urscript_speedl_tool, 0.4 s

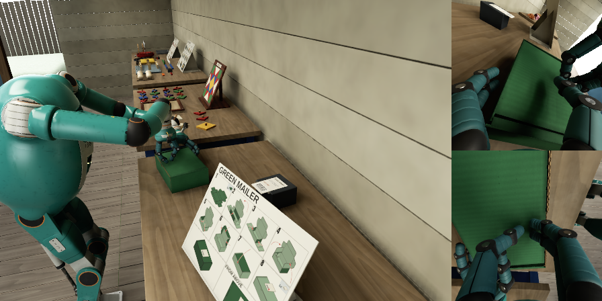R -270 628 1286, 0 100 0, -92 0 -40, 8, tips 0 -13 146, 12 12 147, -12 12 147. L -202 639 1369, 38 28 -88, -79 -40 -46, 90, tips 0 54 146, 12 -53 147, -12 -54 147. Base. Camera 1500, -1 42 91, 100 3 0

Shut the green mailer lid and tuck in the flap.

speedl(in_tool([0.006, 0.007, -0.036, 0.01, 0.00, -0.02]), a=5) # right
rq_move(238) # right
set_thumb([0.000, -0.003, 0.000]) # right
set_index([0.000, 0.000, 0.000]) # right
set_middle([0.000, 0.000, 0.000]) # right
speedl(in_tool([0.004, 0.005, -0.038, -0.04, -0.08, 0.08]), a=5) # left
rq_move(72) # left
set_thumb([0.000, 0.000, 0.000]) # left
set_index([0.000, 0.000, 0.000]) # left
set_middle([0.000, 0.003, -0.001]) # left
set_base([0.000, 0.000, 0.000])
